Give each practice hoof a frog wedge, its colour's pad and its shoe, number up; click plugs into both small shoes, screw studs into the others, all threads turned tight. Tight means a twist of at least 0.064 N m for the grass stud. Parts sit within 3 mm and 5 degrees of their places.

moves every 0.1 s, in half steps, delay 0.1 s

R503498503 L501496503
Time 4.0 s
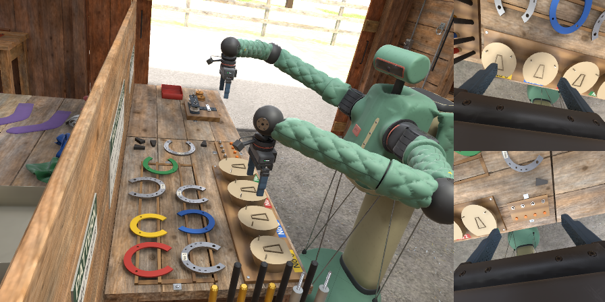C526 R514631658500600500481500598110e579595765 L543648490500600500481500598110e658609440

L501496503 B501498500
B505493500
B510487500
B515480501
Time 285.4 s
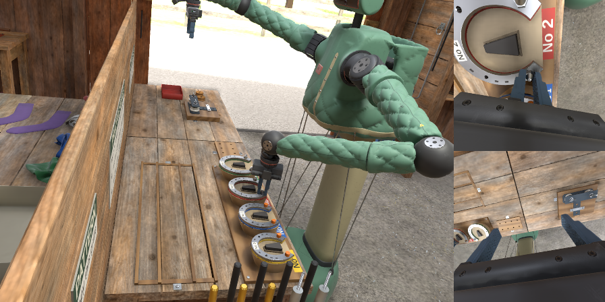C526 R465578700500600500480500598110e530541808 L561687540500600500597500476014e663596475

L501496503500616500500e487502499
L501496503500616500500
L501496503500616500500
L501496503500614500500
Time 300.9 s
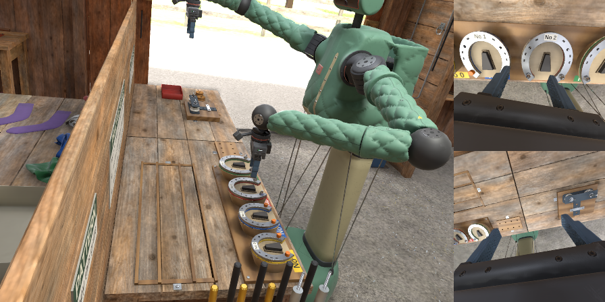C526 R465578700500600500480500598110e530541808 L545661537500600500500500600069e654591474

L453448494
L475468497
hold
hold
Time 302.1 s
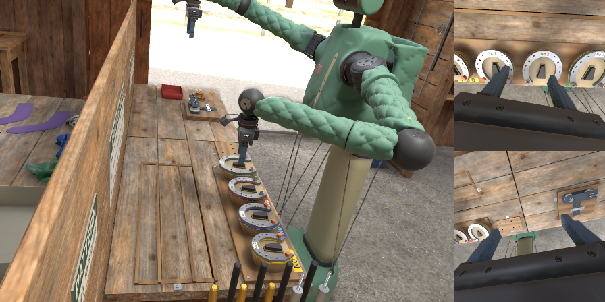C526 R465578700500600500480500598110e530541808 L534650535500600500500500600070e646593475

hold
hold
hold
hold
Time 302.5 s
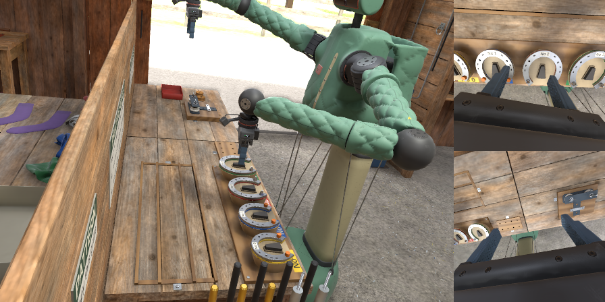C526 R465578700500600500480500598110e530541808 L534650535500600500500500600070e646593475

hold
hold
hold
hold
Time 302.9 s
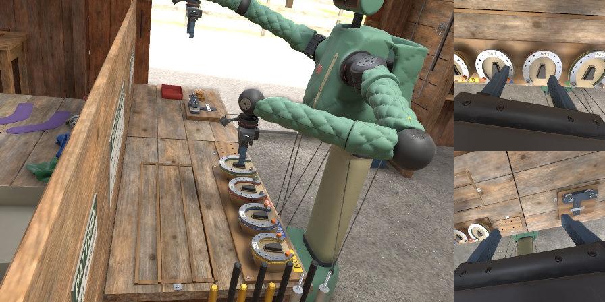C526 R465578700500600500480500598110e530541808 L534650535500600500500500600070e646593475

done
